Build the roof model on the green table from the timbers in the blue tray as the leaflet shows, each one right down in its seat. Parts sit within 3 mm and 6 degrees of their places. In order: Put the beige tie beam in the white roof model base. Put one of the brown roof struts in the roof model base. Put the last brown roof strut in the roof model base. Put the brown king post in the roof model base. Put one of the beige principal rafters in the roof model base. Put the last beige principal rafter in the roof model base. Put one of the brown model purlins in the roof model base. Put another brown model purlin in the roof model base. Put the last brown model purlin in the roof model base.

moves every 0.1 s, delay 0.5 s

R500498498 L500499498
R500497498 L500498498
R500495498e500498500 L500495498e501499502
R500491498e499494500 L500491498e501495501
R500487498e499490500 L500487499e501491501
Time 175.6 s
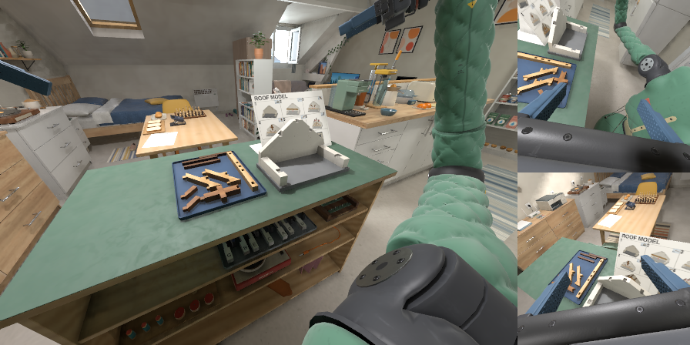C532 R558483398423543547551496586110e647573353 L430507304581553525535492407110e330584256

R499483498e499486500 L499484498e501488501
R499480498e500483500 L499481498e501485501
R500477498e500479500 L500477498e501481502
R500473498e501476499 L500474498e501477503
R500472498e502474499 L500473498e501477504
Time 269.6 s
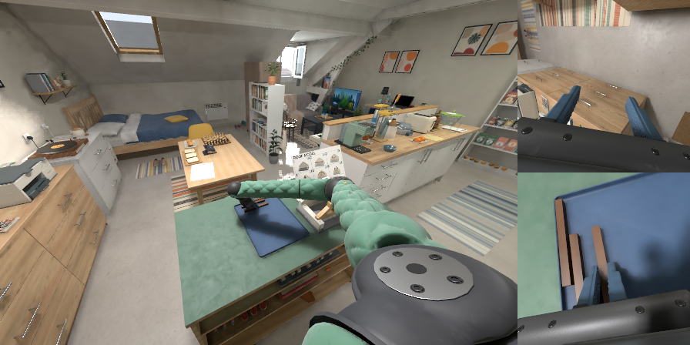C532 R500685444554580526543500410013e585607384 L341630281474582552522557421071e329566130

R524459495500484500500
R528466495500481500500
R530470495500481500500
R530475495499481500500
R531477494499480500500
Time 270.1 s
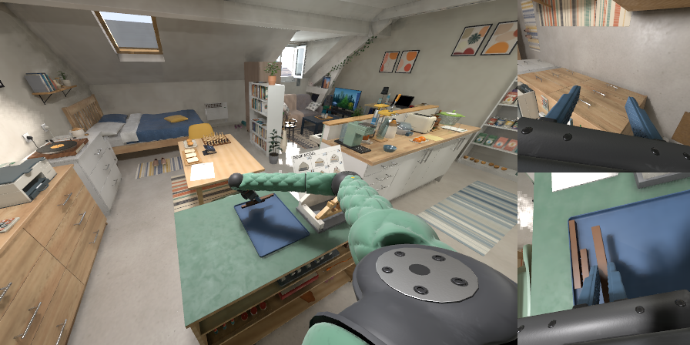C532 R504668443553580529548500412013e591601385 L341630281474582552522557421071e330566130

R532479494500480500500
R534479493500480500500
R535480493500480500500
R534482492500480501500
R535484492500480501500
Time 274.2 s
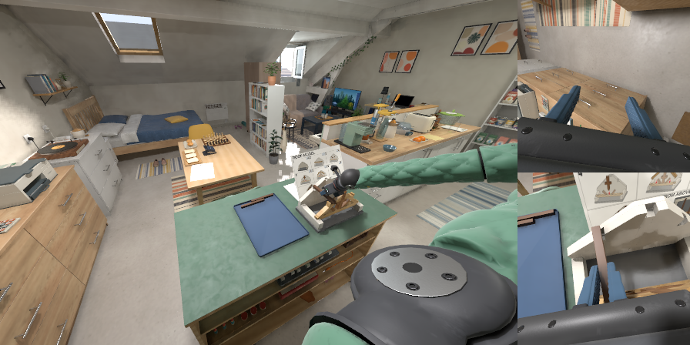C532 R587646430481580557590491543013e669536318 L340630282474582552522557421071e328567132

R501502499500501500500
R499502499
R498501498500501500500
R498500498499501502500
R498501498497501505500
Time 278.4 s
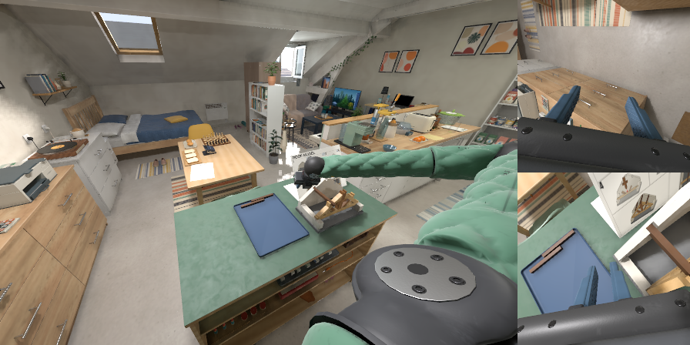C532 R553635429497585553600505496020e661550337 L341630282474582552522557421071e328567131

R455512510497520501500e445533541
R455514510496520501500
R456515510496520502500
R456518510496520502500
R458519511497520501500
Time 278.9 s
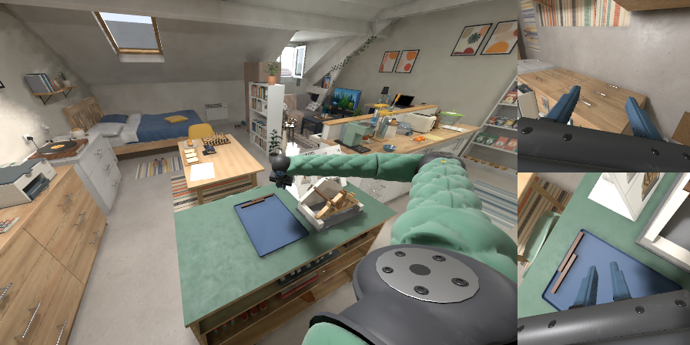C532 R530641434513589545592506461020e641569361 L341630282474582552522557421071e328567131

R458521511496520501500
R460524511496520501500
R461529510496520501500
R469535510498516501500e449524511
R479539509499510501500e462522505
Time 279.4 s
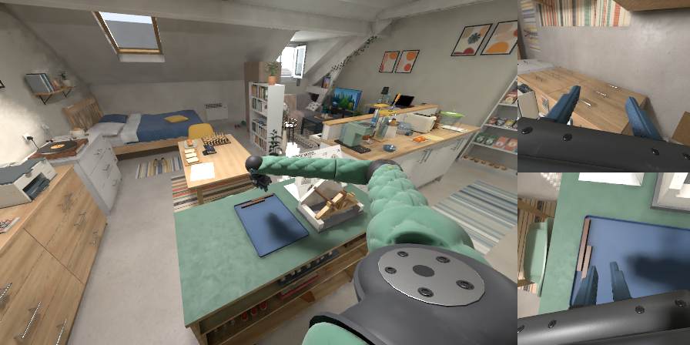C532 R507649440525592531572504431020e615585378 L341630281474582552522557421071e329566131

R489532506500506501500e475516502
hold
hold
R501498499
hold
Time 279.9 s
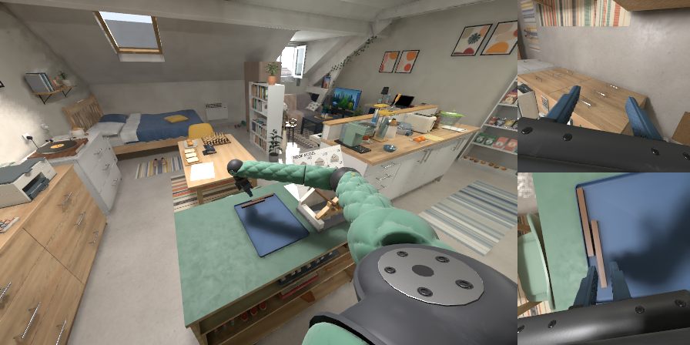C532 R489665446531594516547500412020e589598386 L341630281474582552522557421071e330566130

hold
R501500500
R502500500
R503499500
hold
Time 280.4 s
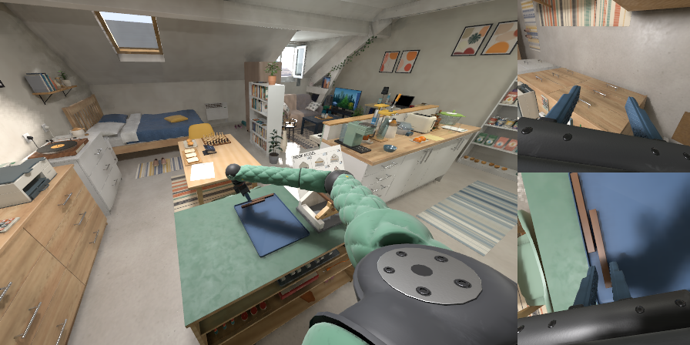C532 R486671447531594515543500410020e584601387 L341630281474582552522557421071e329566130

hold
hold
R503512502
R506525504499500500500
R508530504
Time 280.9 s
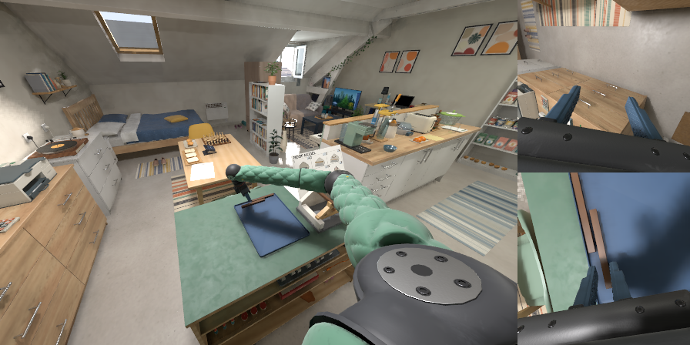C532 R487671447531594515543500410020e584601387 L341630281474582552522557421071e329566130

R507523504
R506517502
R504510501
R503505500
hold
hold
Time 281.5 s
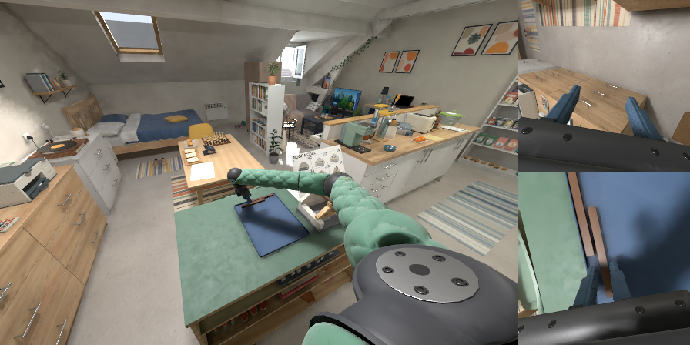C532 R489680449531594514544499410020e583605386 L341630281474582552522557421071e329566130

R501499499500500501480
hold
hold
hold
hold
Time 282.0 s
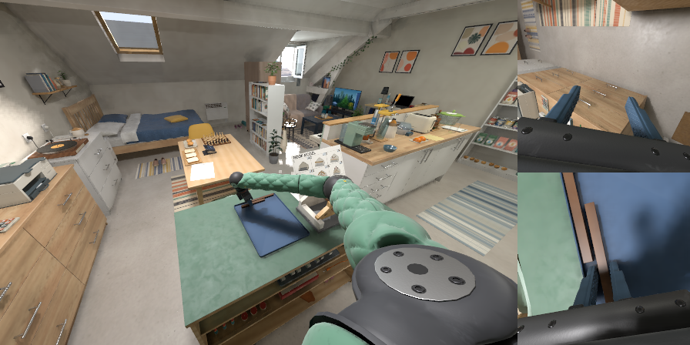C532 R490685450531594514544499410020e583606385 L341630281474582552522557421071e329566130

R501498495
R501498491
R502498488
R502498489
hold
hold
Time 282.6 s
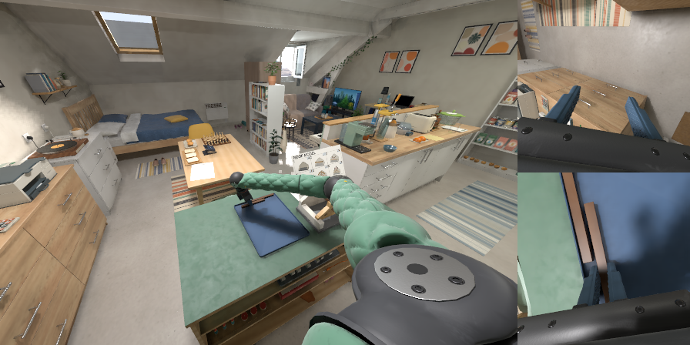C532 R490685449530594514543500410013e584606385 L341630281474582552522557421071e329566130

hold
R501499499500500500510
hold
hold
hold
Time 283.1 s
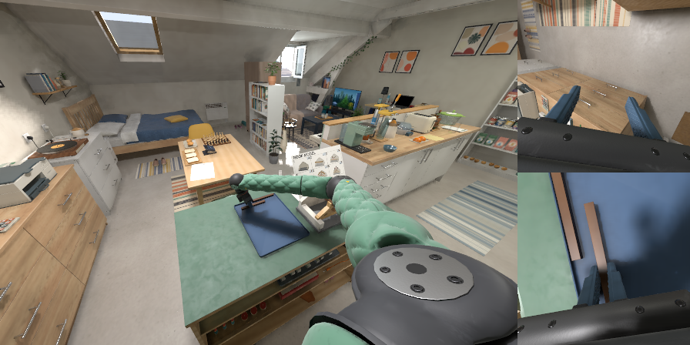C532 R490684445530594514544500410013e586606385 L341630281474582552522557421071e329566130

hold
R504499502
R508499504
R511499505
R512499504
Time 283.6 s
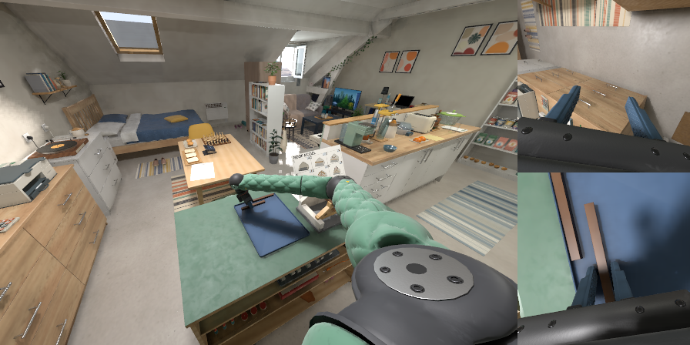C532 R490684445531594514544500410023e586606384 L341630281474582552522557421071e329566130

R511499504
R510499504
R507499503
hold
hold
R500499499501501500477
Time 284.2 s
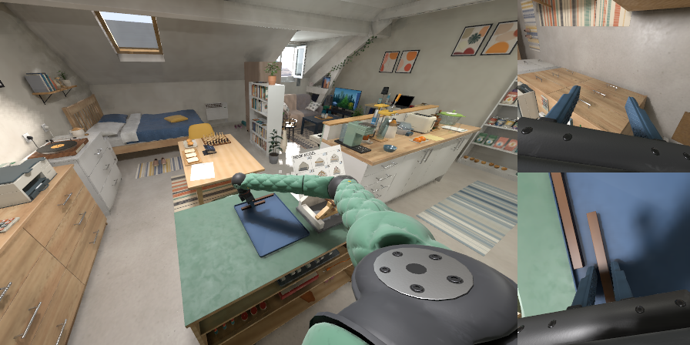C532 R494685447531594514544500410023e589605384 L341630281474582552522557421071e329566130

hold
R501499499500500500500
hold
hold
hold
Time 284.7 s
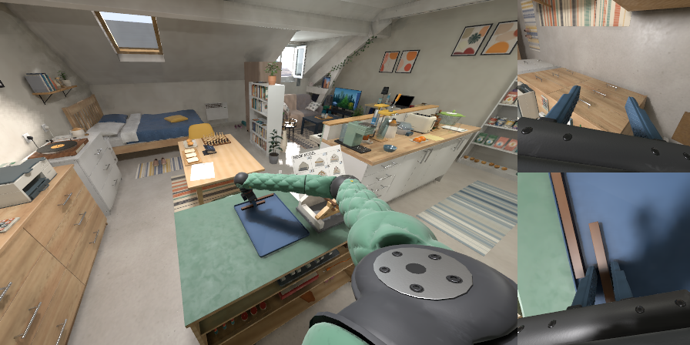C532 R496685448530594514544500410023e590605384 L341630281474582552522557421071e329566130

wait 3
R501498499
hold
hold
R500499499
R500497499
R501487499
R502474499
R506460499
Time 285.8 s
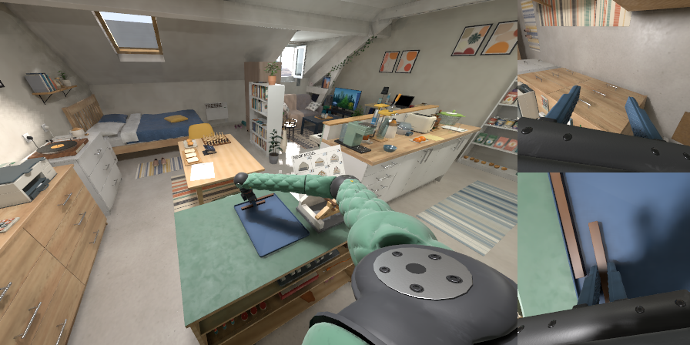C532 R496685448531594514543500410013e590605384 L341630281474582552522557421071e329566130

R511451498500498500500
R521448499500493500500e520475501
R528450498500489500500
R536455498500485500500
R540460498499482500500
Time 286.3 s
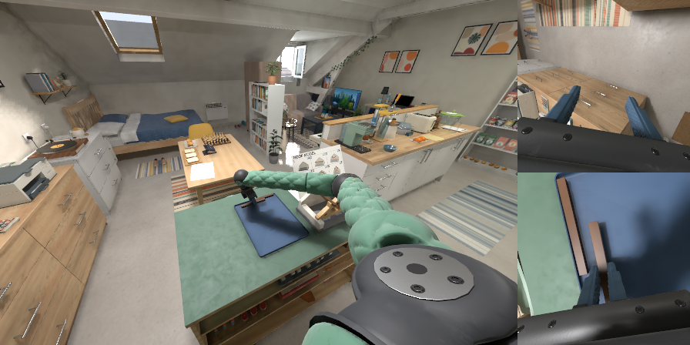C532 R496678448531594515543500410013e591603384 L341630281474582552522557421071e329566130

R544467497499480500500
R547469497500480500500
R547473496500480500500
R549475497500480500500
R550478497500480500500
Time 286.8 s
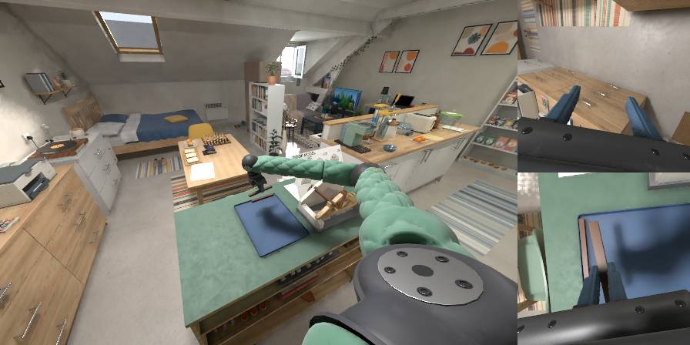C532 R508654447527594520558501419013e605590382 L341630281474582552522557421071e329566130

R552480496500480500500
R552482496500480500500
R552484496500481500500
R553486496500480500500
R553487496500480500500
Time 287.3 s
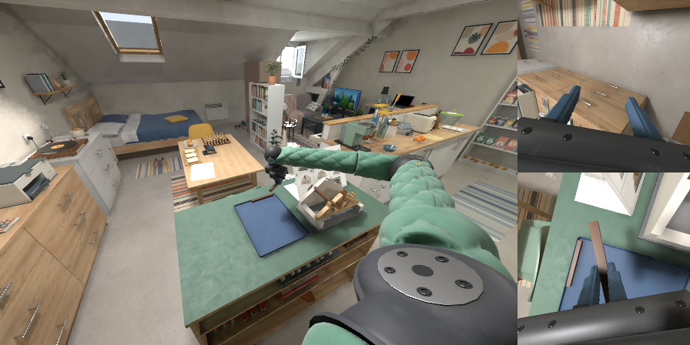C532 R532640446519594528583500445013e629576370 L341630281474582552522557421071e329566130

R552489496500480500500
R552490496500480500500
R554492496500480500500e522477465
R554493497500480500500
R553495497500480500500
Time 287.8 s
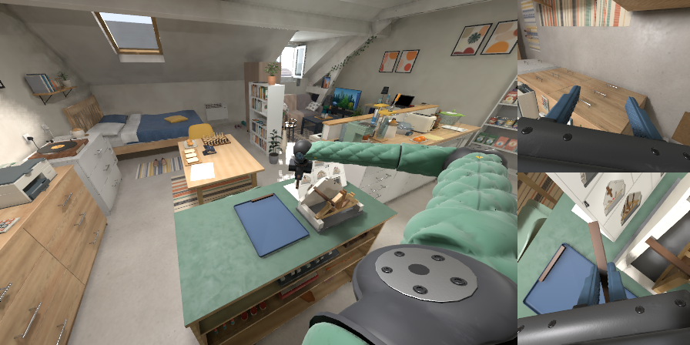C532 R558633444508594533597500477013e650560351 L341630282474582552522557421071e328566131

R554497497500480500500
R554499497500481500500
R555502498500482500500
R555507500500487500500e507495483
R552511503500492500500e504501491
